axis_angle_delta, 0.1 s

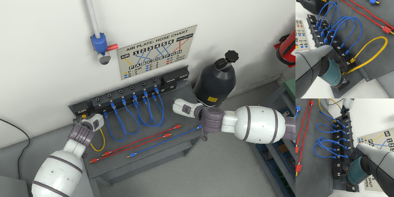R 700 -196 957, 49 -34 -80, 62 78 5, 7, tips 21 38 154, 24 77 154, 9 54 92. L 806 269 915, 61 40 -68, -21 91 35, 0, tips 17 -45 152, 25 -72 155, 8 -55 79. Base. Camera 347 153 2059, 36 -17 -92, -37 -93 2

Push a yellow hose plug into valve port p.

right position: 0.0 0.0 0.0; gripper: 0.7; thumb: 0.0 0.0 0.0; middle: 0.0 0.1 -0.1
left position: 0.5 0.0 0.1; rotation: -0.01 -0.04 1.00 0.5; thumb: 1.1 -3.6 -1.6; index: 0.5 3.5 -1.7; middle: 0.0 0.0 0.0
base: 0.0 0.0 0.0
